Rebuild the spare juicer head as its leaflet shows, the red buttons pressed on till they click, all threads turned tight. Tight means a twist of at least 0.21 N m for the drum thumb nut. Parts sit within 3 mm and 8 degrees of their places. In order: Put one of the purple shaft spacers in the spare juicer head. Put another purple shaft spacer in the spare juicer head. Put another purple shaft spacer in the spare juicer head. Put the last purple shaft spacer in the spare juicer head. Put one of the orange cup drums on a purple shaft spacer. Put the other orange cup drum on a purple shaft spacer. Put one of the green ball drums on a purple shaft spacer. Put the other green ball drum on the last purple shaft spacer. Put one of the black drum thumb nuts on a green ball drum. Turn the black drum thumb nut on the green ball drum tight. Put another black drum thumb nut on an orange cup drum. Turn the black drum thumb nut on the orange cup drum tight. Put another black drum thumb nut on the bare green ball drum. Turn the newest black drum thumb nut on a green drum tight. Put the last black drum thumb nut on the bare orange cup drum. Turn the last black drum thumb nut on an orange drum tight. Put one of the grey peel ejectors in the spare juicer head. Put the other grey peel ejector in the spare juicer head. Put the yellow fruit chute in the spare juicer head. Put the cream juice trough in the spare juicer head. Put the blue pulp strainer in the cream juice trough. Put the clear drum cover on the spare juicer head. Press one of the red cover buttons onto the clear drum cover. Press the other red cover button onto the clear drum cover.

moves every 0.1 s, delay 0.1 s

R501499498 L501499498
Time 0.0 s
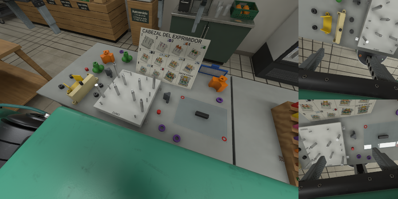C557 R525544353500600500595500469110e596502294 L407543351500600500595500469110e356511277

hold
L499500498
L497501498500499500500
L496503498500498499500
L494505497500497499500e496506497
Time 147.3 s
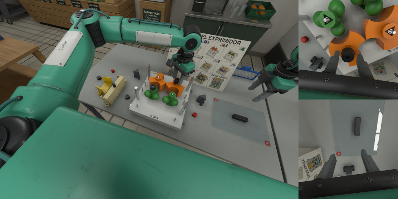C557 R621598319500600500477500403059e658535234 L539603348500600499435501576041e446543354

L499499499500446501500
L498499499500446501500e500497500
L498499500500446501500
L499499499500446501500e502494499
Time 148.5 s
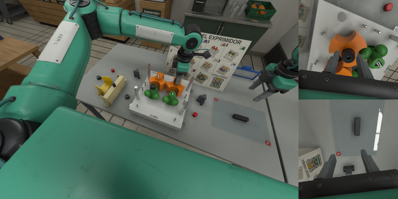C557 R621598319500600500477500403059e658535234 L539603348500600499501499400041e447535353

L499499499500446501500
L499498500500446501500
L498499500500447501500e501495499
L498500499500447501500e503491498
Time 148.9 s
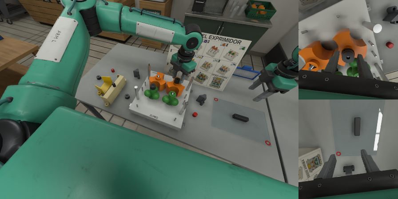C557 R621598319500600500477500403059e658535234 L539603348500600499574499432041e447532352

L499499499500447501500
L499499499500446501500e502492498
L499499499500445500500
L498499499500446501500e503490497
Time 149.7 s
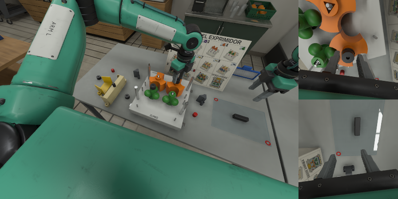C557 R621597319500600500477500403059e658535234 L539603348500600498564502577041e450522349

L499499499501468500500
L499499499500489500500
L498499500
hold
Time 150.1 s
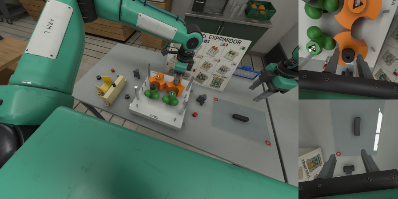C557 R621597319500600500477500403059e658535234 L539603348500600499539501592041e450520349

hold
L499499499
L499499499500502500460
L499499499500505500500
L499499500500517499500e500503501
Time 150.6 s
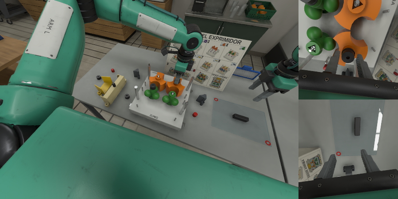C557 R621597319500600500477500403059e658535234 L539603348499600498541502591029e450521349

L499499500500536499500
L499499500500549499500
L499499500500553498500e499512504
L499499500500555498500
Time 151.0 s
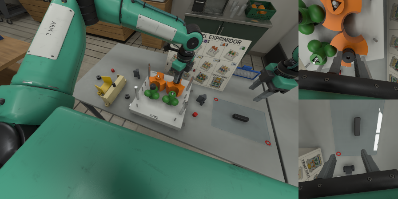C557 R621597319500600500477500403059e658535234 L539603348499600498584502554028e449524350

L499499500500554498500
L499499500500554498500e499511503
L499499499500554498500
L499499499500554498500
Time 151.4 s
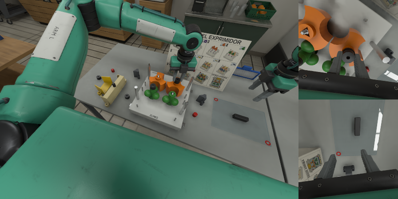C557 R621598319500600500477500403059e658535234 L539603348499600499597500476028e448529352

L499499499500554498500e498512503
L499499499499554498500
L499499499499554499500e500509502
L499499500499554499500
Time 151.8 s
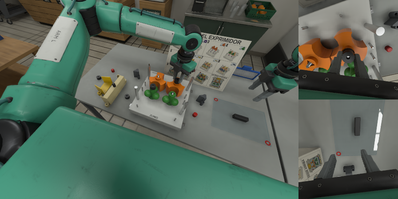C557 R621598319500600500477500403059e658535234 L539603348500600499549499413028e447533353

L499499500500554499500
L499499500500554499500e500507501
L499499500500554499500
L499499500500554499500
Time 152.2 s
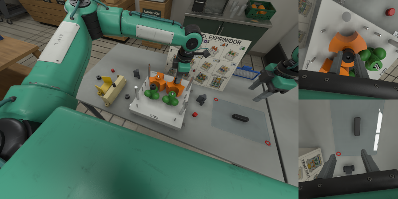C557 R621597319500600500477500403059e658535234 L539603348500600499470499405028e447536353

L499499500500554498500e500506501
L499499500500554498500
L499499500500554498500
L499499500500554499500e500506501
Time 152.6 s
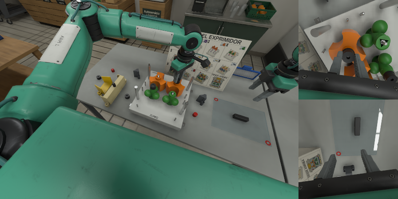C557 R621597319500600500477500403059e658535234 L539603348499600499410499456027e447540354

L499499500500554498500
L499499500500555498500
L499498500500555498500e498507501
L499498500500554498500
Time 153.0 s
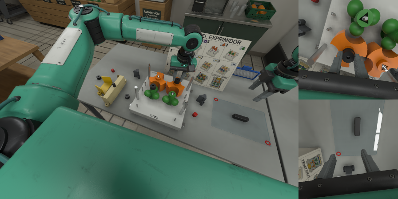C557 R621598319500600500477500403059e658535234 L539603348499600499407499536027e447542354

L499498500499554498500e498506501
L499498500499554498500
L499498500499554498500e500503500
L499498500499542498500
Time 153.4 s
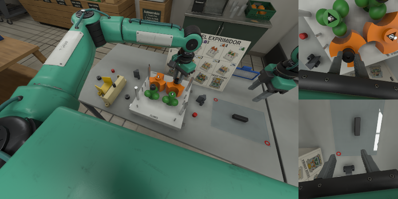C557 R621598319500600500477500403059e658536234 L539604348499600499462500593027e447545354

L499498500499520499500
hold
hold
L499498500500497499514
